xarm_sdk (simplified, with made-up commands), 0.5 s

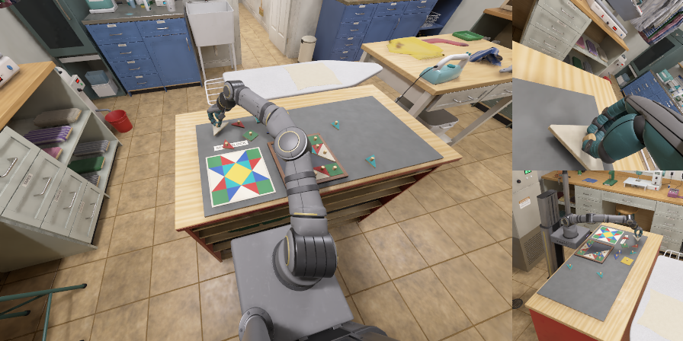R 665 157 54, 2 2 -100, 71 71 3, 8, tips 13 28 104, 18 49 105, 4 47 106. Base. Head -14 54. Camera 11 141 574, 56 -14 -81, -25 -97 0
arm.set_servo_cartesian([665.4, 157.3, 54.4, 178.5, 0.1, 135.1])
arm.set_gripper_position(79)
arm.move_thumb(12.9, 27.9, 104.1)
arm.move_index(18.1, 48.8, 105.1)
arm.move_middle(3.7, 47.3, 105.7)
base.move(0.0, 0.0, 0.0)
head.move(-14.3, 54.5)

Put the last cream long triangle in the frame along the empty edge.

arm.set_servo_cartesian([630.1, 125.5, 75.9, 178.3, 0.1, 117.7])
arm.set_gripper_position(44)
arm.move_thumb(12.7, 30.2, 103.5)
arm.move_index(18.1, 47.8, 105.1)
arm.move_middle(3.7, 45.5, 104.8)
base.move(-0.1, 0.0, 0.0)
